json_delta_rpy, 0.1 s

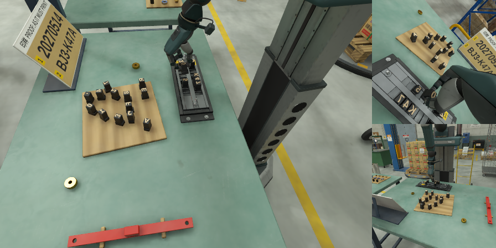R 351 -25 96, -32 -1 -95, 94 -5 -32, 8, tips 16 30 123, 16 61 125, 7 45 63. Base. Camera 508 550 555, -18 -57 -80, -97 25 4

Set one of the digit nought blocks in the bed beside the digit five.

{"arm": {"grip": 0.00}}
